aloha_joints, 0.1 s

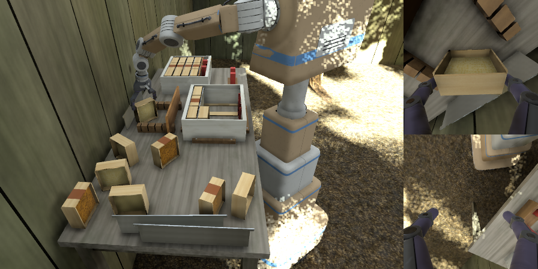R joints 107 47 -115 118 -73 3 78, 339 -313 236, 0 0 -100, 16 99 0, 111, tips 0 -64 146, 0 64 146. L joints 79 35 -127 34 -41 24 25, 512 507 99, 20 2 -98, -13 99 0, 105, tips 0 61 146, 0 -61 146. Torso joints 636. Base. Camera -631 893 728, 69 -43 -58, -56 -83 -4
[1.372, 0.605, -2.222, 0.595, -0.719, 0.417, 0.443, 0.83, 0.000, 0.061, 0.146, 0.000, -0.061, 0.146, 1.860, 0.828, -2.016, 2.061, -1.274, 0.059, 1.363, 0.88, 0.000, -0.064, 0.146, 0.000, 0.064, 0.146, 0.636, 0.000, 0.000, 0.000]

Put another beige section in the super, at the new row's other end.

[1.372, 0.606, -2.221, 0.597, -0.720, 0.416, 0.443, 0.70, 0.000, 0.050, 0.148, 0.000, -0.039, 0.148, 1.860, 0.829, -2.016, 2.061, -1.274, 0.058, 1.363, 0.88, 0.000, -0.064, 0.147, 0.000, 0.064, 0.146, 0.636, 0.000, 0.000, 0.000]
